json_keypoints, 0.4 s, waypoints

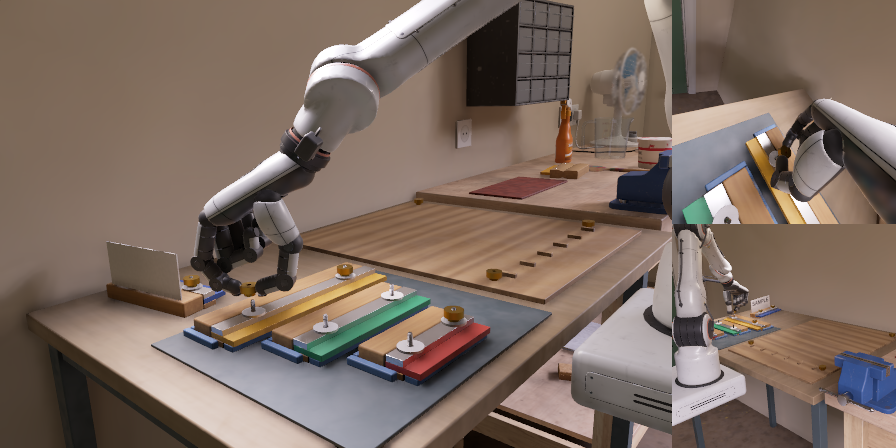R 527 429 53, -1 0 -100, 87 50 -1, 8, tips 25 46 154, 25 85 156, 9 64 89, -14 61 80, -31 59 72. Camera -38 858 317, 67 -71 -24, -73 -68 -4
{"arm": {"points": [528.3, 429.3, 173.5, 515.1, 422.1, 53.6, 539.0, 435.8, 53.3], "thumb": [24.7, 45.9, 154.1], "index": [25.2, 85.2, 156.1], "middle": [8.9, 64.3, 89.0], "ring": [-14.0, 61.2, 79.6], "little": [-31.0, 59.4, 72.4]}}

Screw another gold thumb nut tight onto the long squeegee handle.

{"arm": {"points": [527.8, 428.0, 171.4, 518.2, 423.0, 51.5, 535.6, 432.8, 51.4], "thumb": [25.8, 52.4, 152.0], "index": [26.2, 79.4, 153.7], "middle": [8.9, 64.3, 88.9], "ring": [-14.2, 61.5, 79.3], "little": [-30.2, 58.7, 73.3]}}
